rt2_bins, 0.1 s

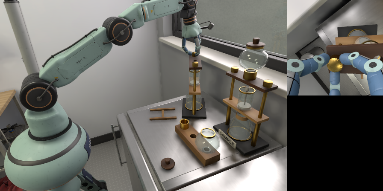R 713 96 300, 19 2 -98, -89 -41 -18, 21, tips 0 -19 147, 16 8 146, -17 9 145. Base. Camera 197 -715 589, 23 85 -48, 94 -32 -11

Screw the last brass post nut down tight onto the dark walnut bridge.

0 128 128 129 127 129 126 241 128 125 129 132 130 130 125 129 129 128 128 128
